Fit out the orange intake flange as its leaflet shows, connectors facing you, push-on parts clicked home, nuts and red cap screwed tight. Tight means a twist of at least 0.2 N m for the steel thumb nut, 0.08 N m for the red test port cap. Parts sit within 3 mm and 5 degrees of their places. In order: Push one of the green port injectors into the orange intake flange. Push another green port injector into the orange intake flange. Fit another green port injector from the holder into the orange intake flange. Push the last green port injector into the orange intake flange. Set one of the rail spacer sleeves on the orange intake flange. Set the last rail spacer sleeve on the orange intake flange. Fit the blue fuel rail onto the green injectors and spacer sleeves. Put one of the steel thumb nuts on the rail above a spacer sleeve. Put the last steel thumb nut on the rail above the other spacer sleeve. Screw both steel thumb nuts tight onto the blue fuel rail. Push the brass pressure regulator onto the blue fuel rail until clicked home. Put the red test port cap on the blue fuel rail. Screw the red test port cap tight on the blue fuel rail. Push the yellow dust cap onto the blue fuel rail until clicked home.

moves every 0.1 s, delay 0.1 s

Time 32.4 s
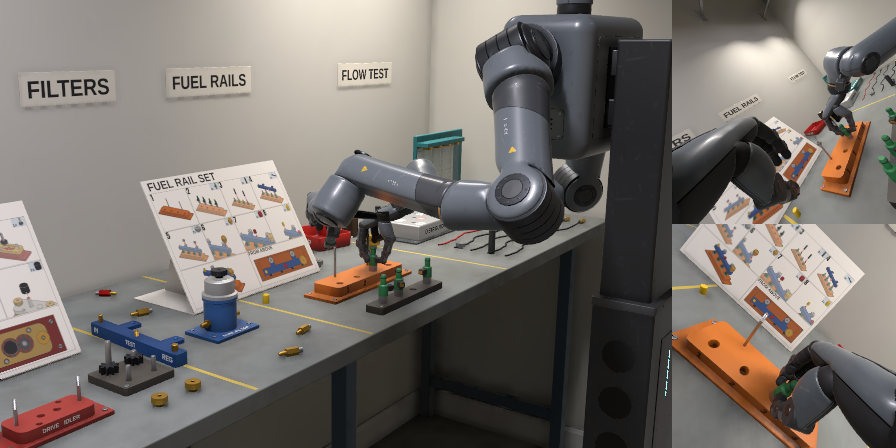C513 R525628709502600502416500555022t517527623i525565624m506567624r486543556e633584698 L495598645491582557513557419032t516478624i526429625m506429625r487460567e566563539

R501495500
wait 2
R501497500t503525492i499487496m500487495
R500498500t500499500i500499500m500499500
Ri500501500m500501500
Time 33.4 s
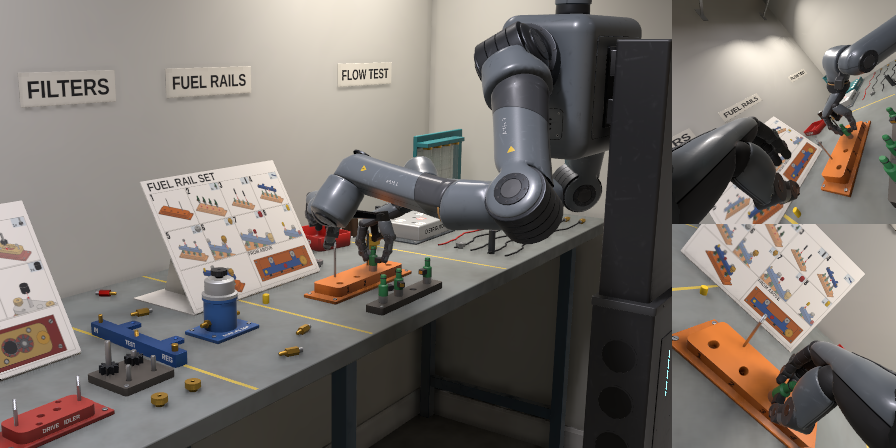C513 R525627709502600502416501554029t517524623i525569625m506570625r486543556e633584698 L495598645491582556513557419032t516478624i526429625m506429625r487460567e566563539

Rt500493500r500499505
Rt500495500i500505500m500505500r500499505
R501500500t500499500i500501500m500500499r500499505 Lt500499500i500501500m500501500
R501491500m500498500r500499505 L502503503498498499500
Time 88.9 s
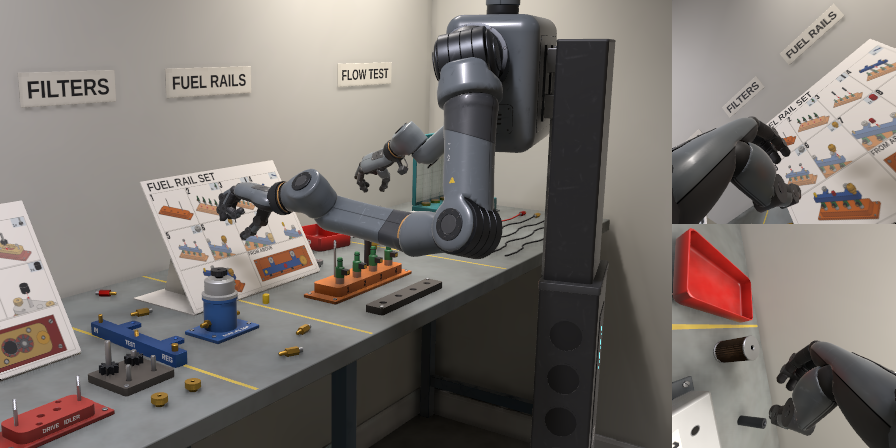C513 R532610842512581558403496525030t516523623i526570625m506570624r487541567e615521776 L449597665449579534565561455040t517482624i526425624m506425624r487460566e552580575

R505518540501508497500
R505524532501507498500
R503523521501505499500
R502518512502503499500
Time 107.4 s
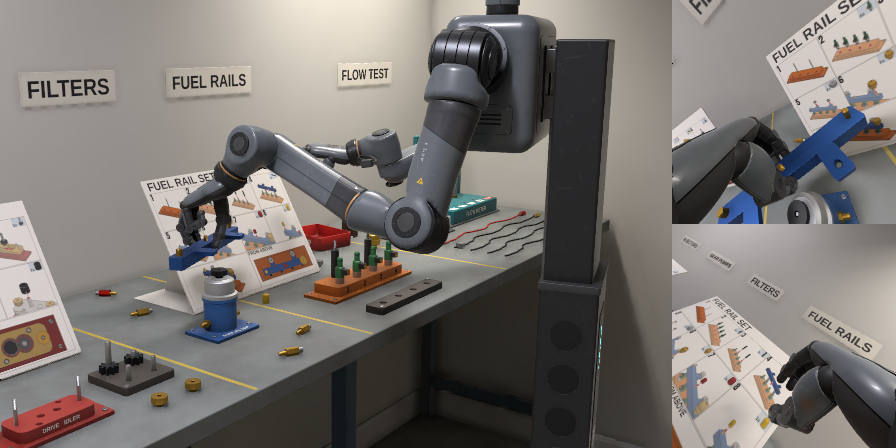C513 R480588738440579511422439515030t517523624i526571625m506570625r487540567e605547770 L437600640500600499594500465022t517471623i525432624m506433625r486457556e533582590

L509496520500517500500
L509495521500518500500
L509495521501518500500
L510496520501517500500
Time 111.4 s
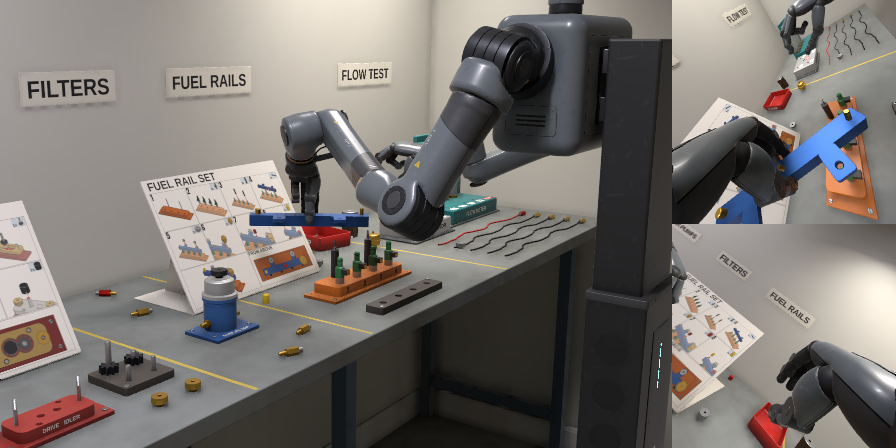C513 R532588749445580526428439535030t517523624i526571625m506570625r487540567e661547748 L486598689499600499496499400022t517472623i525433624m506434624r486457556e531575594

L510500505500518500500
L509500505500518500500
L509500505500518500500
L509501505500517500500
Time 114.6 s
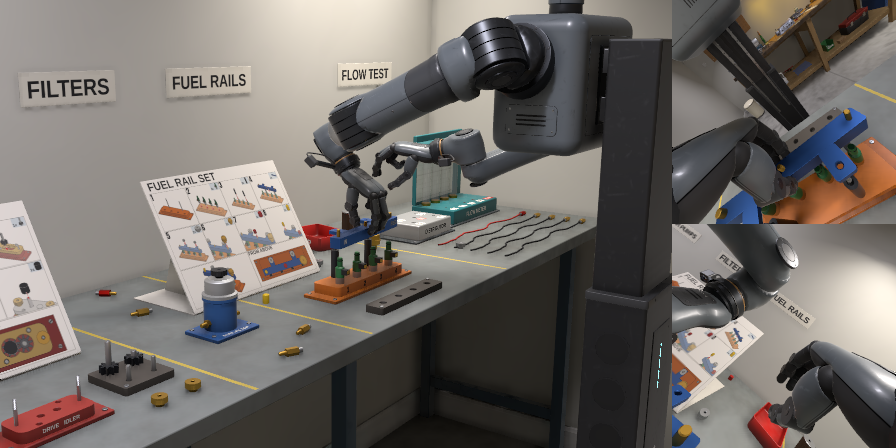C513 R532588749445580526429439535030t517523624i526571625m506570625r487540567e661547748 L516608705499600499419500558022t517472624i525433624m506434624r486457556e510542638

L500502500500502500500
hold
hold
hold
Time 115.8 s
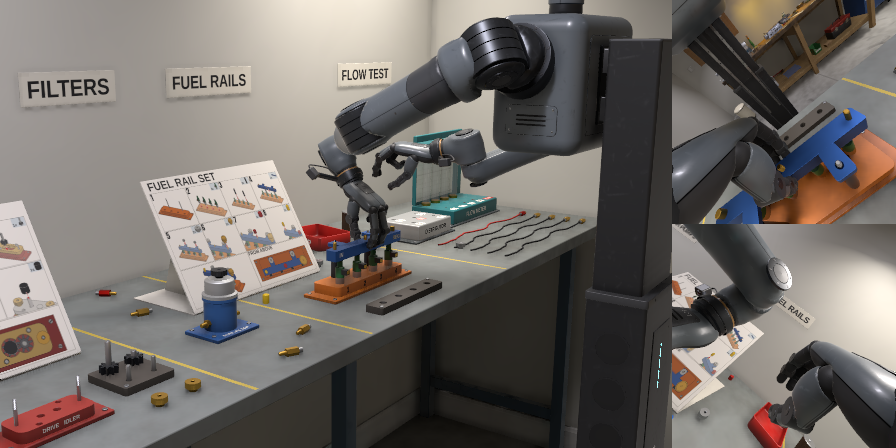C513 R532588749445580526429439535030t517523624i526571625m506570625r487540567e661547748 L516616705498600500423498564022t517472624i525433624m506434624r486457556e513544641

L501505500
hold
hold
hold
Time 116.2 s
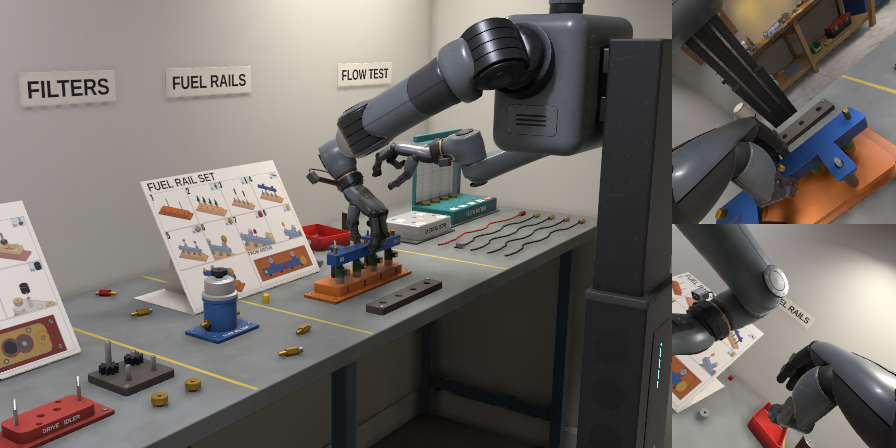C513 R532588749445579526429439535030t517523624i526571625m506570625r487540567e661547748 L517618705497600500423498564022t517472623i525433624m506434624r486457556e514545641

Lt501488497i500506498m500507497
L500499500t500501500i500501500m500501500
L500498500i500499500m500499500
Lt500501500i500498500m500499500
Lt500501500i500498500m500498500
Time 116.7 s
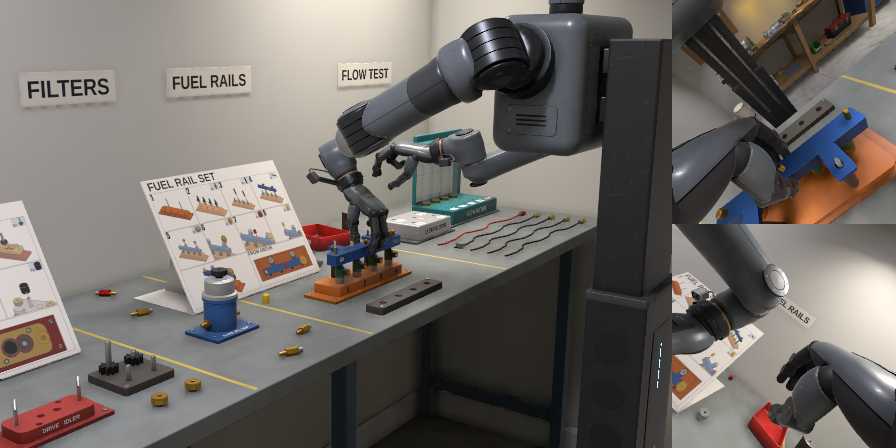C513 R532588749445580526429439535030t517523624i526571625m506570625r487540567e661547748 L517618705497600500423498564026t517474624i525432625m506432624r486457556e513545641

Lt500502500i500498500m500498500
Lt500510500i501492500m500491500r500501504
Lt500510500i501492500m500491500r500501505
Lm500494500r500501505
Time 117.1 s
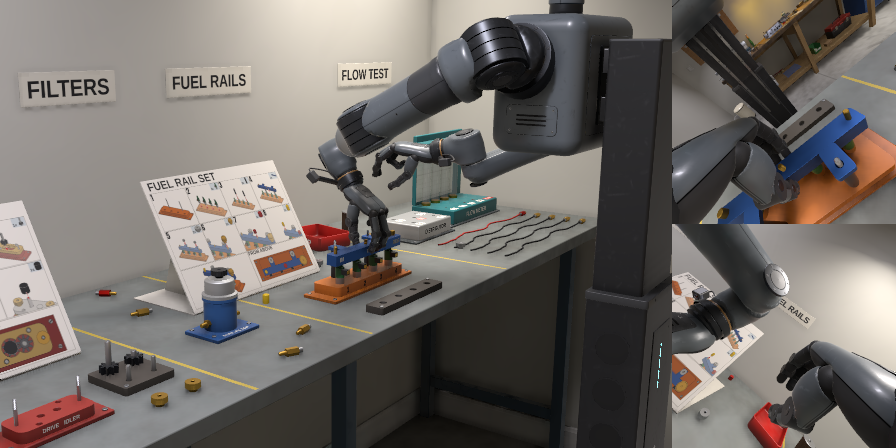C513 R532588749445579526429439535030t517523624i526571625m506570625r487540567e661547748 L516618705497600500423498564037t517479624i526426625m506426624r487458558e513545641

Li500498500m500498500r500501505
L500499499r500501505
L499494499499496499500r500501504
R499501500t500497500i500502500m500503500 L498488499498492497500
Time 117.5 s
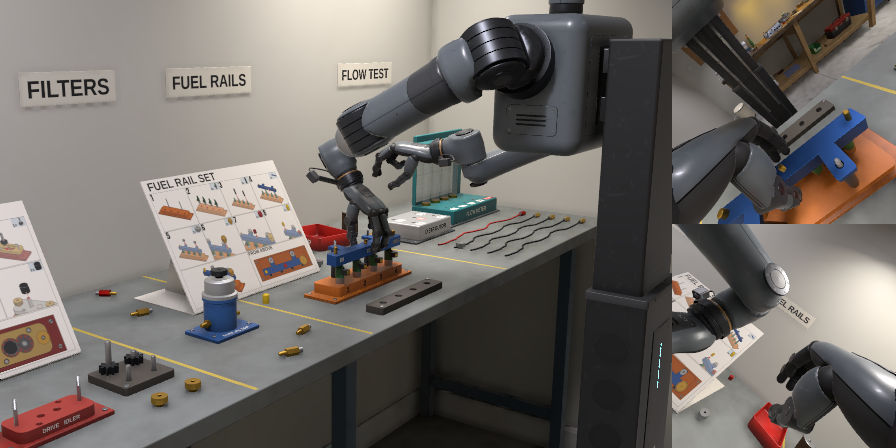C513 R532588749445579526429439535030t517523624i526571625m506570625r487540567e661547748 L516617705498600500423498563046t517484624i526422625m506422624r487459565e513545641

R491506500499500497500i500503500 L496483498498488496500r500500501
R481512499497499493500t500497500m500503500 L494481497498485495500r500500501
R470519499495499489500 L491484496498484495500
R462525499494499487500 L489489495497483494500
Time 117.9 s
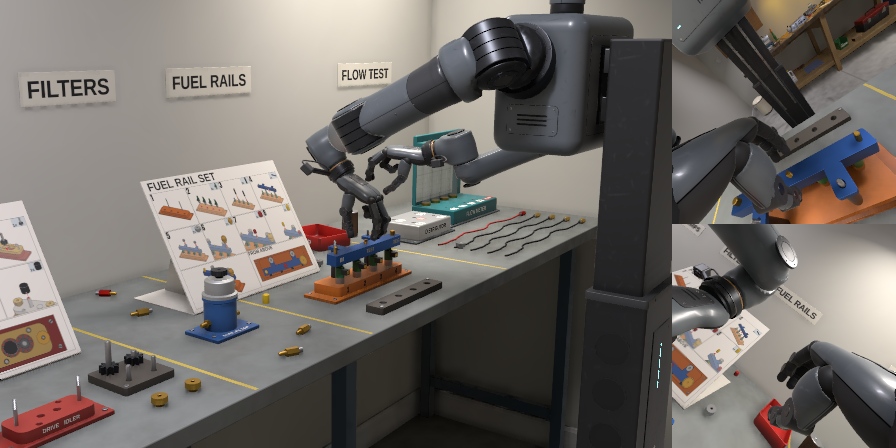C513 R527592749451584523424446536036t517521624i526573625m506573625r487540567e656549749 L515610704504600497412505547046t517485624i526422625m506422624r487460566e511544638

R459528499494499486500 L488493494498483494500
R458528500494499485500 L488495493499483494500
R458528499494499484500 L489495493499483494500e492500484
R459529499494499485500 L488495493499483494500
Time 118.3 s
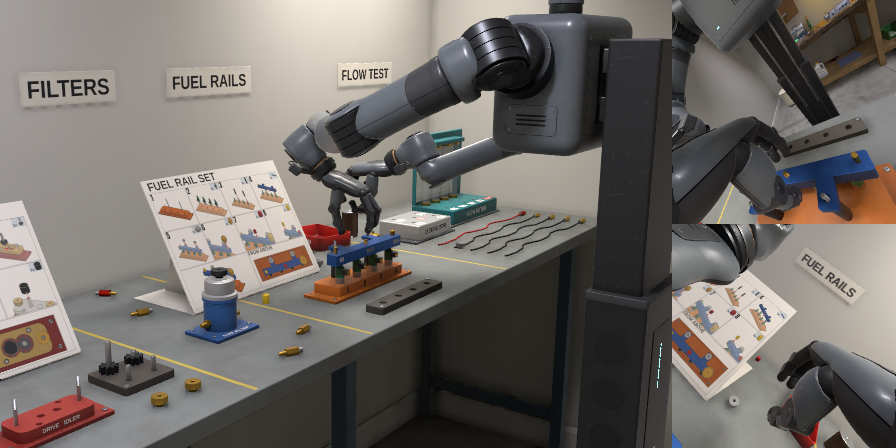C513 R508607749473596512413471539037t517520624i526574625m506574625r487540567e628550752 L510607701515599496403515519046t517485624i526422625m506422624r487460567e507544631

R462531499494499485500e443493492 L488496493500483494500
R466534500494499486500e447493486 L489497492500483493500
R473536500495500488500e454498481 L488496492500483493500
R482536500496500491500 L488496492501483494500
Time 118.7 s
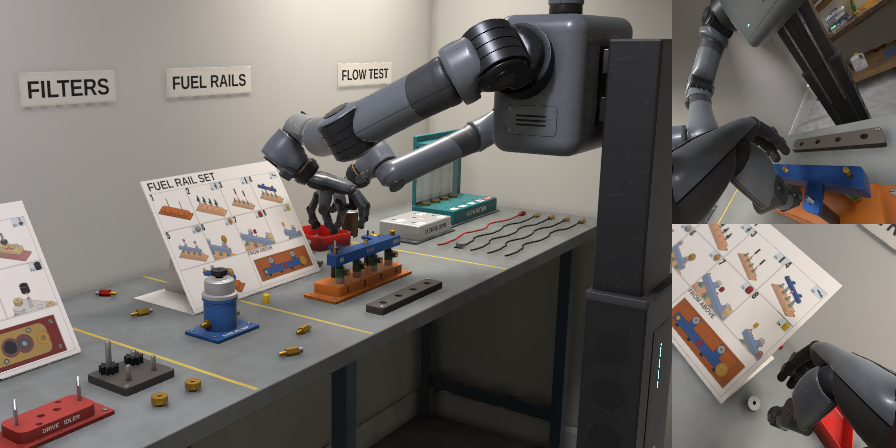C513 R495621748492600504408491539037t517520624i526574625m506574625r487540567e610548749 L505605699523597500403523497046t517485624i526422625m506422624r487460567e505545625

R490530500497500494500 L489496493502483494500
R496520500498500496500 L490495493502483494500
R499512500 L490496492502483495500
R500505500500500499500 L489496492502483495500
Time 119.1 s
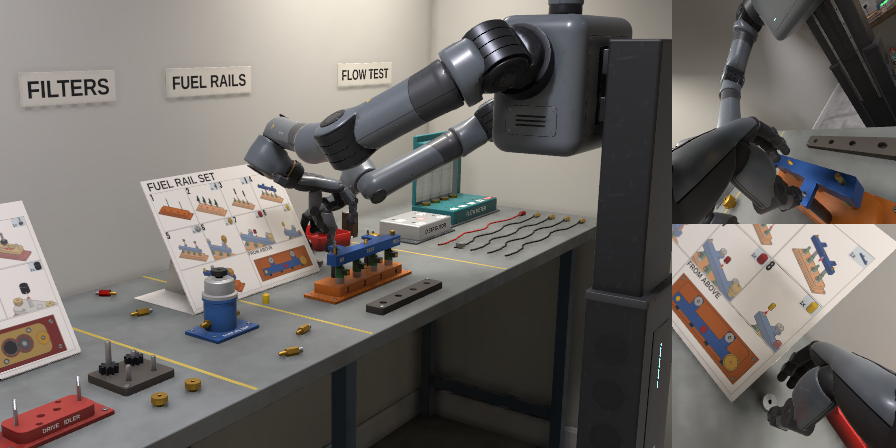C513 R491632748501600499408501539037t517520624i526574625m506574625r487540567e597550741 L500603696531595509409532472046t517485624i526422625m506422624r487460567e504548615

R500502500 L489496492503483494500
L489496492503483494500
L489497491503483495500e503503472
L489496492504483495500e504502471
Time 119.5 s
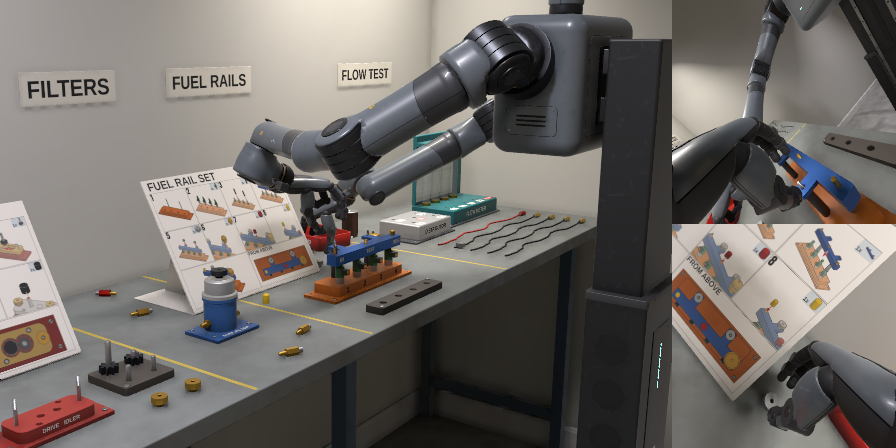C513 R491633748501600499408502539037t517520624i526574625m506574625r487540567e596550740 L496601693535591521422541452046t517485624i526422625m506422624r487460567e504550603

L490496492505483495500
L490496492505483496500
L490496491505483496500
L490496492505482496500
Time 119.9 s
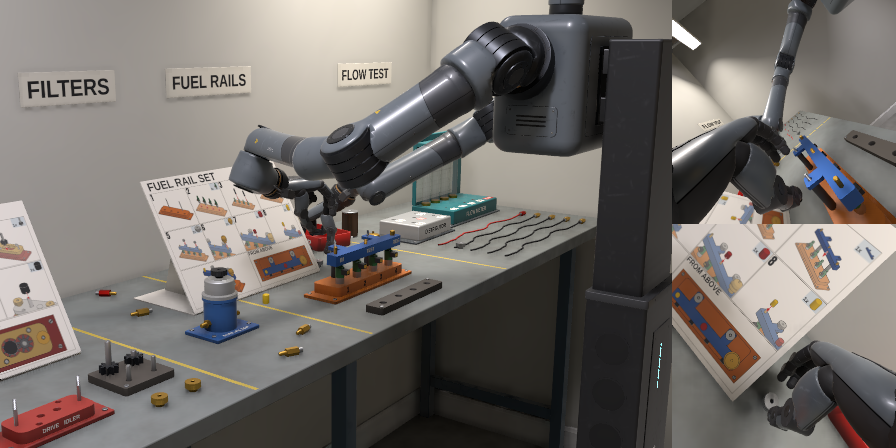C513 R491633748501600499408502539037t517520624i526574625m506574625r487540567e596550740 L490599690533587538443550435046t517485624i526422625m506422624r487460567e507552588

L490497492505483497500
L490497492505483497500
L491497492505484497500
L492497493505485498500
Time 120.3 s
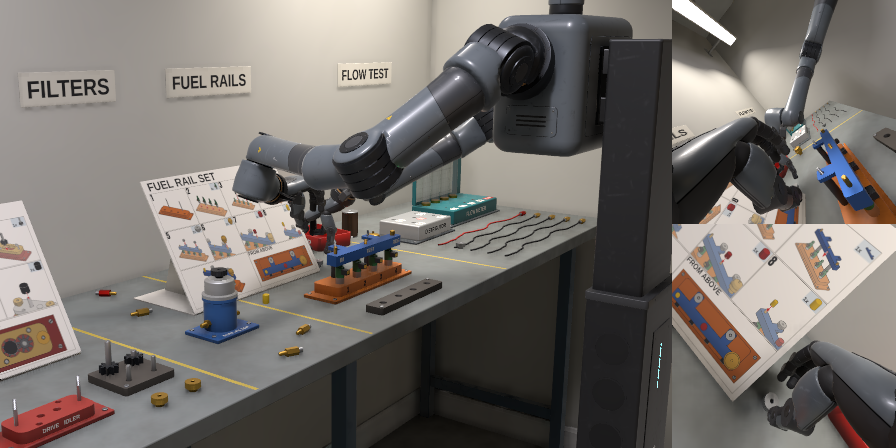C513 R491633748501600499408502539037t517520624i526574625m506574625r487540567e596550740 L486598688526582550461557427046t517485624i526422625m506422624r487460567e511554579

L493497495504488499500e510500483
L495498496503491499500e506499489
hold
L500500500501499500500
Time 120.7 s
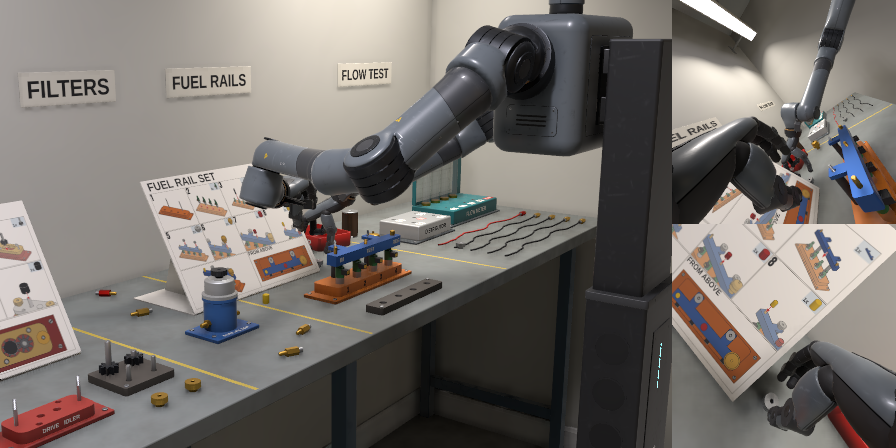C513 R491633748501600499408502539037t517520624i526574625m506574625r487540567e596550740 L483597686519579558475561425046t517485624i526422625m506422624r487460567e515554572

hold
L500500500
R501501500
R501507499
R502513499t500504500i500496500m500497500
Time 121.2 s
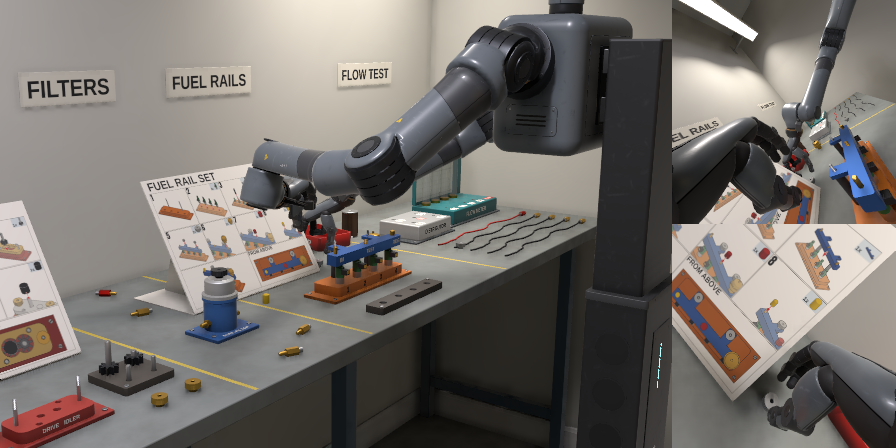C513 R491633748501600499408502539037t517520624i526574625m506574625r487540567e596550740 L483597686519579559475562425046t517485624i526422625m506422624r487460567e516555571

R502516499t500506500i499494500m500495500
R501515500i499494500m500495500
R500508499t500505500i499494500m500495500
R500502500t500504500i499494500m500495500
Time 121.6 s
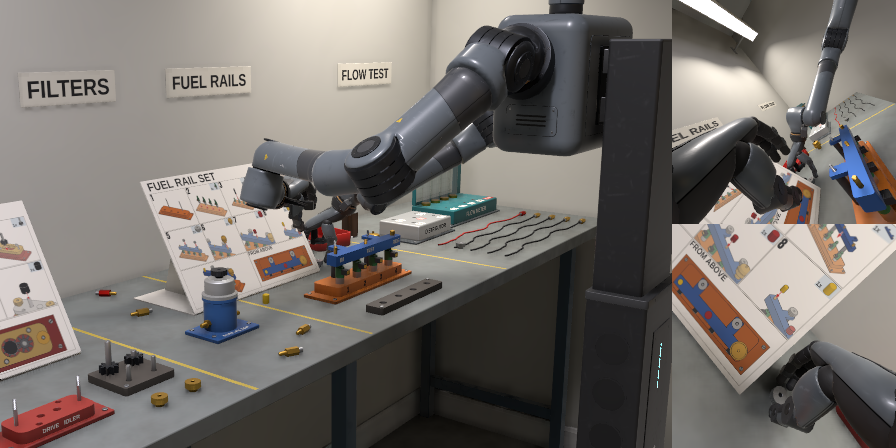C513 R491640748501600499408502539027t517525624i525568625m506569625r487540567e595553737 L483597686519579559475562425046t517485624i526422625m506422624r487460567e516555571

Rt500504500i499494500m500495500
Rt500499500i500498500m500495500
Ri500499499m500495500
Rt500502499i500496499m500499499
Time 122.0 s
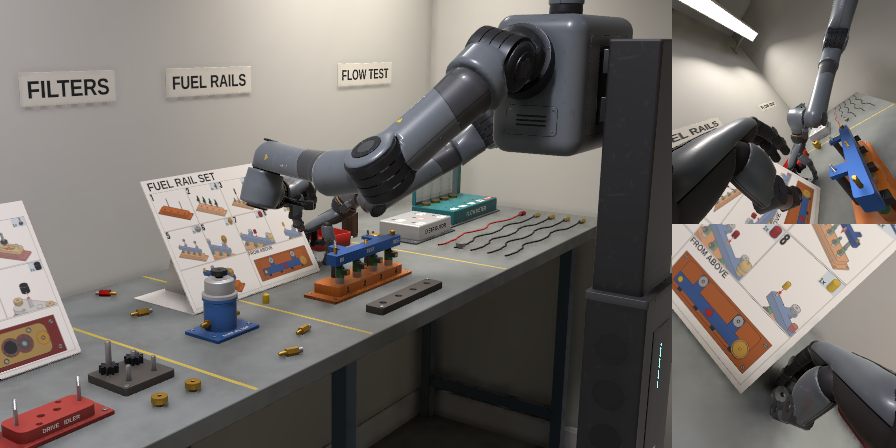C513 R491640748501600499408502539020t517527624i525564626m506564625r487540567e595553737 L483597686519579559475562425046t517485624i526422625m506422624r487460567e516555571

Rt501508499i500495499m500499499r500500499
Rt501511498i500494499m500499499r500500497
R500498500m500498499
R500489500m500497499r500500497
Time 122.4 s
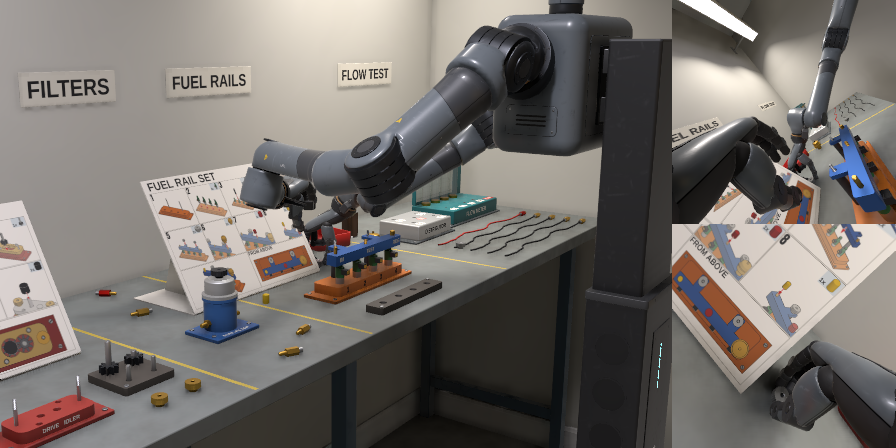C513 R491640748501600499408502539019t517528624i525563625m506563624r487540566e595553737 L483597686519579559475562425046t517485624i526422625m506422624r487460567e516555571

R500477500r500500497
R501464500i499494498r500500497e508483520
R501455499500499500500t501509498r500500497e509478523
R504454497500496500500t501510497i499493498r500500497e511477523
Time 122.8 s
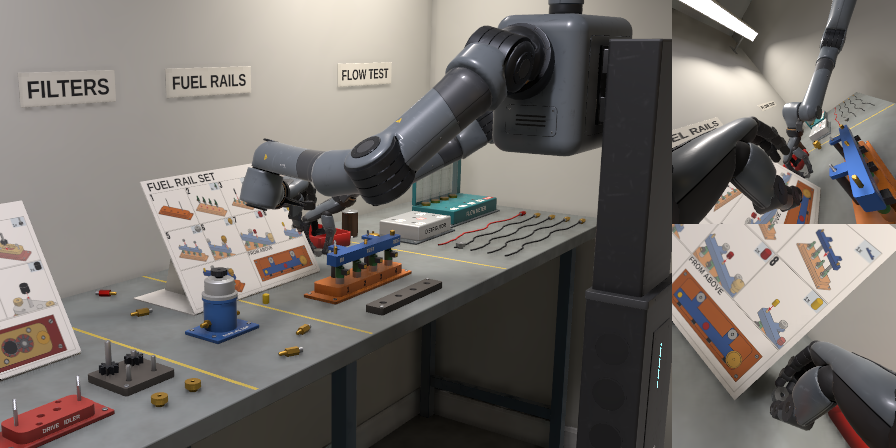C513 R491631748501600499408501539018t517528624i525563625m506563624r487540562e598549742 L483597686519579559475562425046t517485624i526422625m506422624r487460567e516555571

R508458494500493500500t501511497m500496498
R513472490500488500500r500501498
R516487487500484500500r500501498
R517495487500482499500
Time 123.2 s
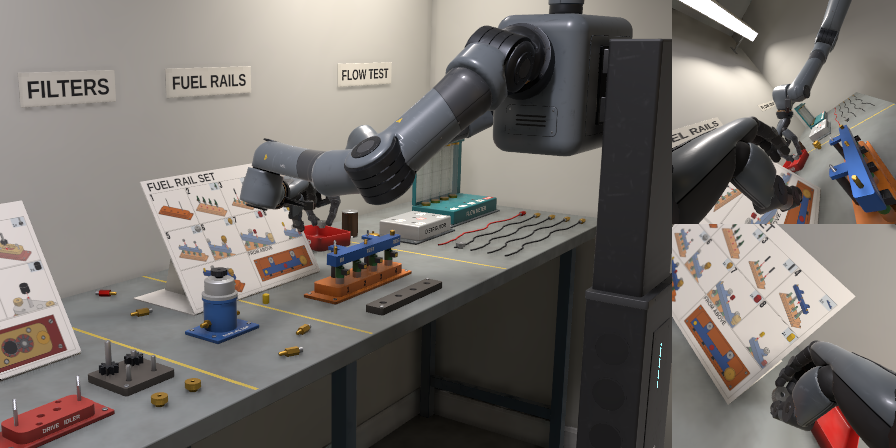C513 R494614745501600500404501529018t516528623i525563625m506563624r487541559e604541751 L483597686519579559475562425046t517485624i526422625m506422624r487460567e516555572

R518497487499482499500
R518497486499483500500r500501499
R517496486500483500500
R517496486500482499500
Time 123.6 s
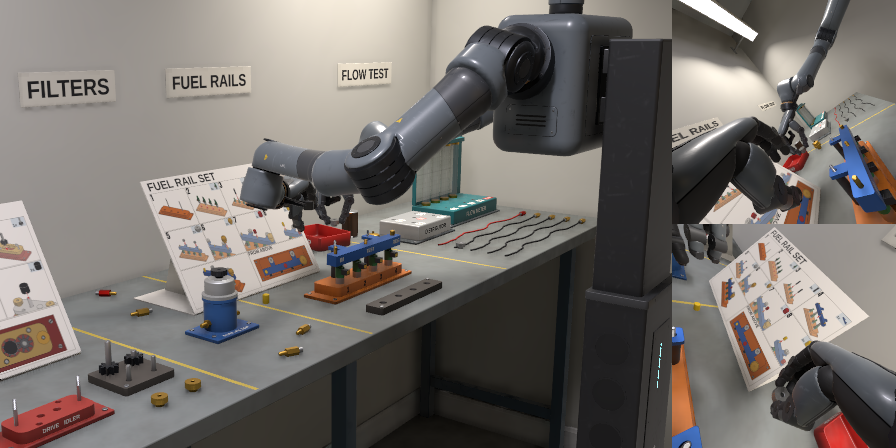C513 R502612739501600499400501502018t516528623i525563625m506563624r487541557e610536755 L483597686519579559475562425046t517485624i526422625m506422624r487460567e516555572

R517496486500482500500
R518497486500483500500
R518496487500483499500
R518496487500482499500e502479506
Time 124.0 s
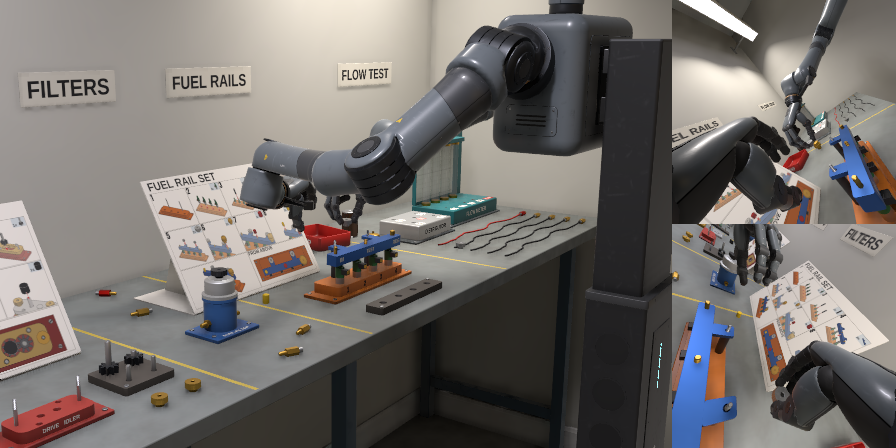C513 R510610733501600500403501475018t516528623i525563625m506563624r486542556e614530759 L483597686519579559475562425046t517485624i526422625m506422624r487460567e516555572

R517496486500482500500e502481505
R516497486500483500500
R515497488499485499500
R512497491499489499500
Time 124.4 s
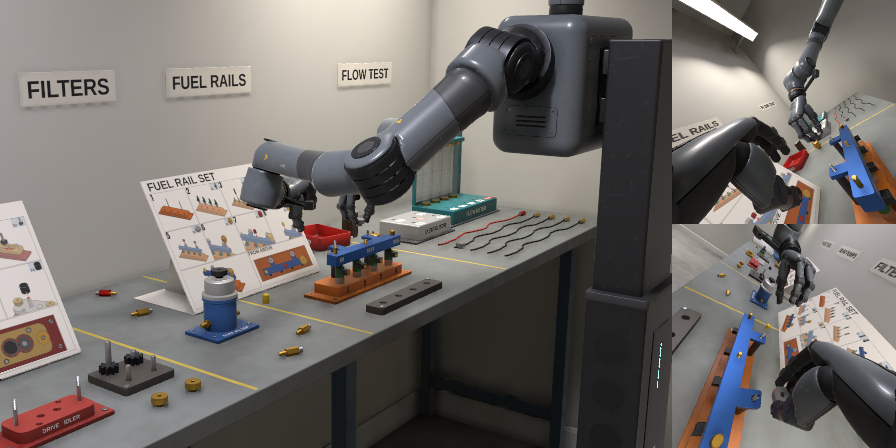C513 R517609727501600500413500451018t516528623i525563625m506563624r486542556e615523761 L483597686519579559475562425046t517485624i526422625m506422624r487460567e516555571

R508498494500492500500
R504499496500495500500
R501500499500498499500
R500500500
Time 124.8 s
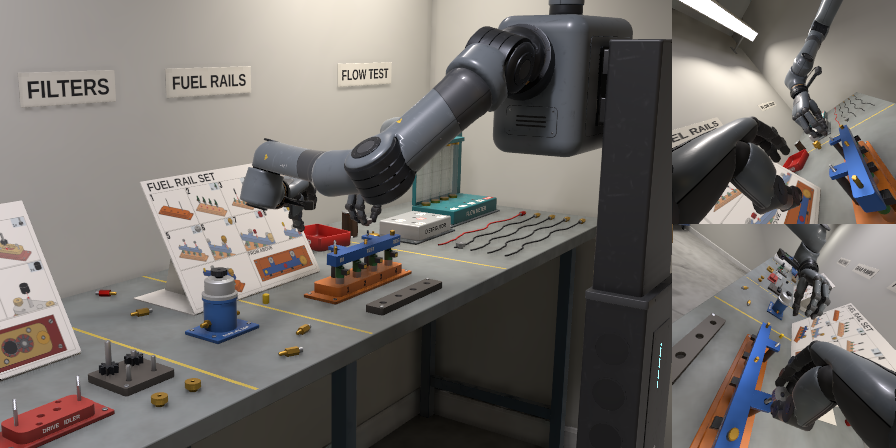C513 R521608723501600499420500440018t516528623i525563625m506563624r486542556e616521761 L483597686519579559475562425046t517485624i526422625m506422624r487460567e516555571

hold
hold
R502503499
R503507498
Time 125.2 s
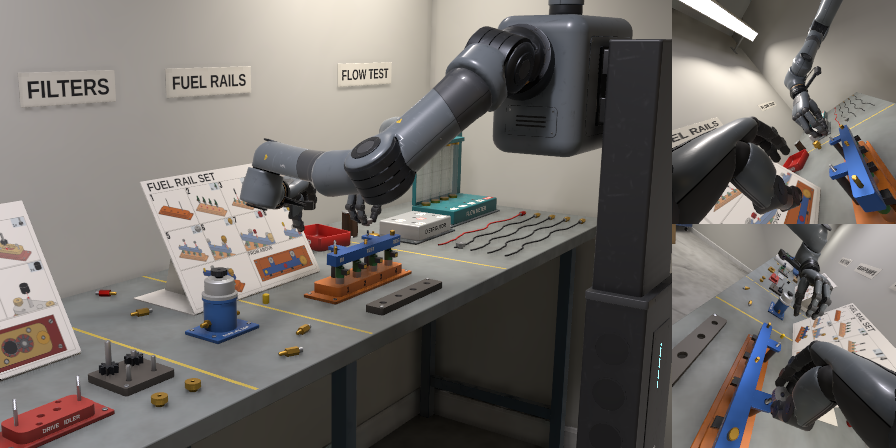C513 R521608723502600499421501439018t516528623i525563625m506563624r486542556e616521761 L483597686519579559475562425046t517485624i526422625m506422624r487460567e516555571

R502508498
R501507500
R501508500
R500508500500502500500
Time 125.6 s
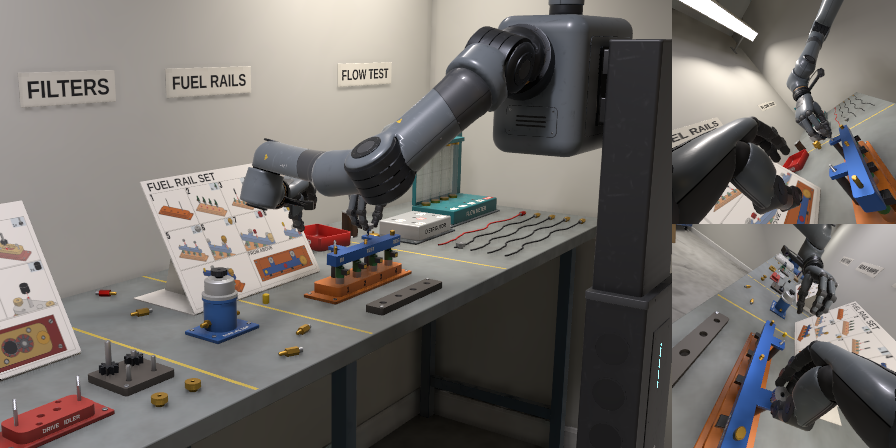C513 R522612723502600499421501439018t516528623i525563625m506563624r486542556e616523761 L483597686519579559475562425046t517485624i526422625m506422624r487460567e516555571

R500506500500513500500e510515499
R501502499500525500500e520526498
R501500499500532500500t503511497i499492498m500496499r500501500
R501501499500539500500
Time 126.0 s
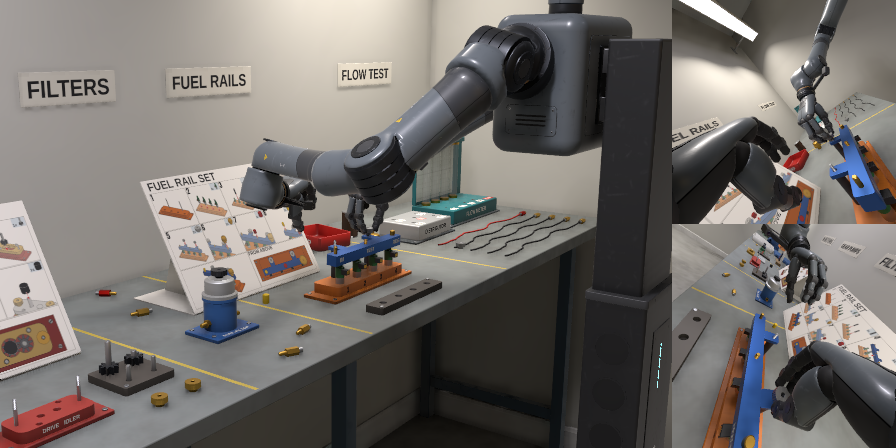C513 R521613723502600499408502461018t515529623i525563625m506563624r486542556e620529760 L483597686519579559475562425046t517485624i526422625m506422624r487460567e516555571

R500501499500546501500
R500500500500534501500
R500500500501515501500
hold
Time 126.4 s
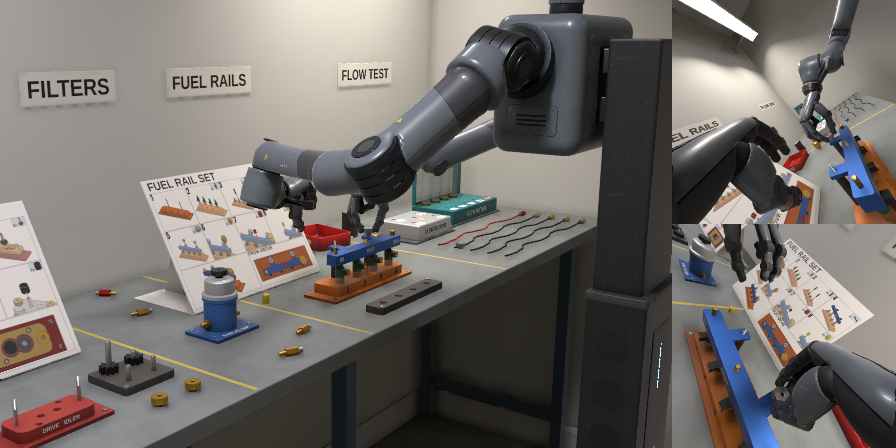C513 R521613723501600499401501512018t516529623i525563625m506563625r486543556e626545755 L483597686519579559475562425046t517485624i526422625m506422624r487460567e516555572

R501500500500500500500
hold
Rt502509498i499493498m500496499
Rt501504499i500497499m500498499
R501499499t500499500i500501500m500501500
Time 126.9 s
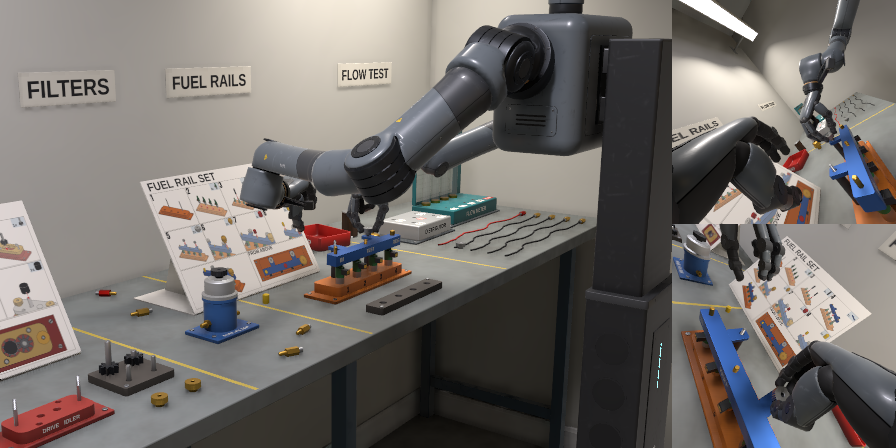C513 R521613723501600499401501513018t517528623i525563625m506563625r486543556e627546754 L483597686519579559475562425046t517485624i526422625m506422624r487460567e516555572

Rt500499500i500501500
Rt500498500i500501500m500502500
R500499500t500498500i500502500m500502500
Rt500495500i500505500m500505500
Rt500495500i501508499m500506499r500499504
Rt500497500i501506499m500505500r500499505
Ri500503499r500499505
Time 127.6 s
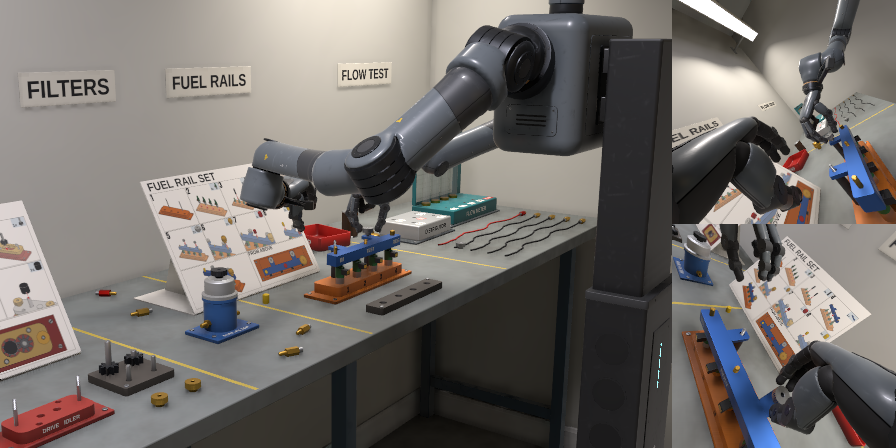C513 R521613723501600499401501513029t516523623i526569625m506569625r486543557e627546754 L483597686519579559475562425046t517485624i526422625m506422624r487460567e516555572

Rr500499505
R503492503r500499505 L498496497
R507483507t500498500i500501500m500502500r500499504 L495491492
R516483517i500502500 L489492483
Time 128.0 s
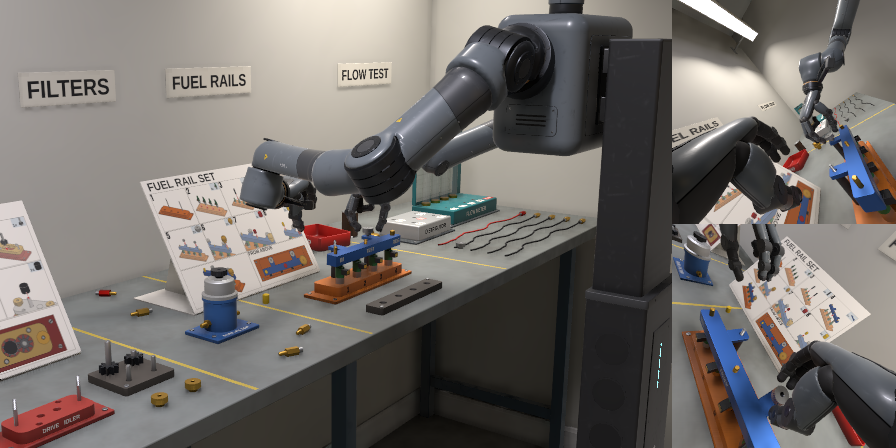C513 R521612723501600499401501513033t516522623i526572624m506572625r487541564e627545755 L483596685519579559475562425046t517485624i526422625m506422624r487460567e516554571

R526488527e528476512 L482497475
R532493534 L479499471
R533497537 L480500473
R533500539 L485505480
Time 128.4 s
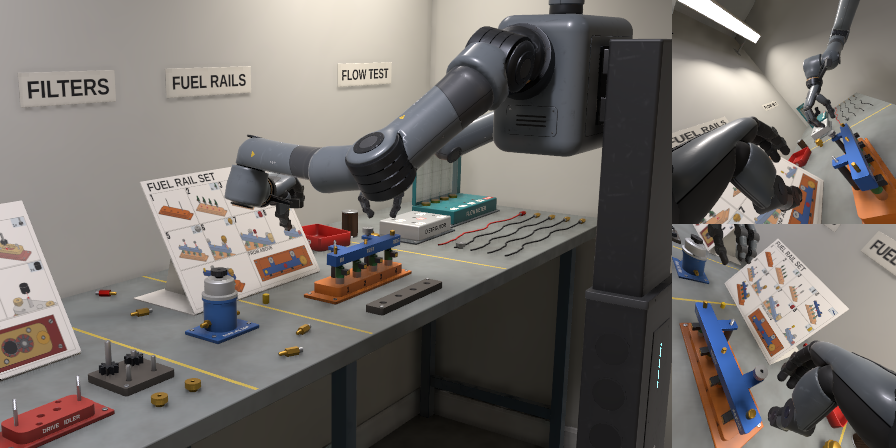C513 R532606734501600500401501513037t516520623i526574624m506574625r487541566e639536759 L475594676519579559475562425046t517485624i526422625m506422624r487460567e516553568

R534501538 L492510489e499499501
R534501538 L497508495
R533500538
R534500538 L500501500
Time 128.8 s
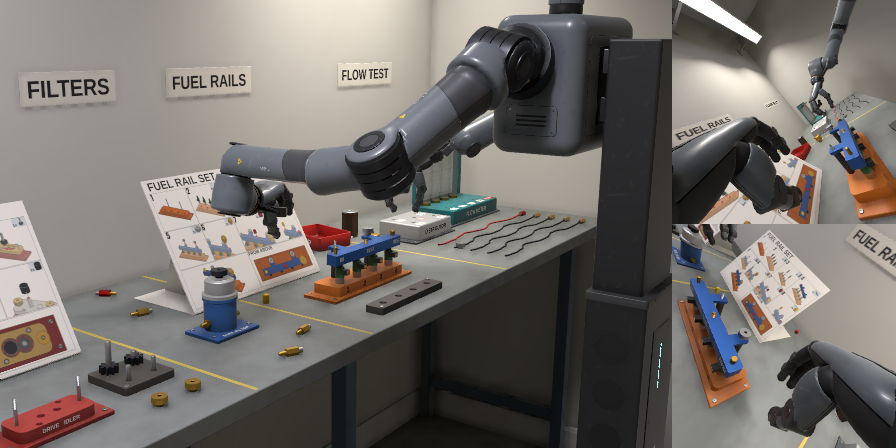C513 R547606750501600499401501513037t516520623i526574624m506574625r487541566e653524759 L471597670519579559475562426046t517485624i526422625m506422624r487460567e516552568

R534500538
R534500537500500499500
R534500538
R533502538
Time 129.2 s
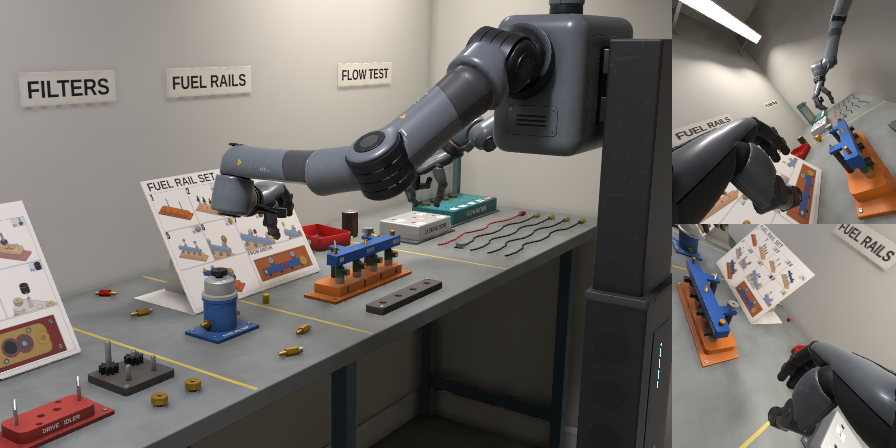C513 R562606766501600499401501513037t516520623i526574624m506574625r487541566e663512757 L471597670519579559475562425046t517485624i526422625m506422624r487460567e516552568

R533504537
R531510535
R528518532
R523527526
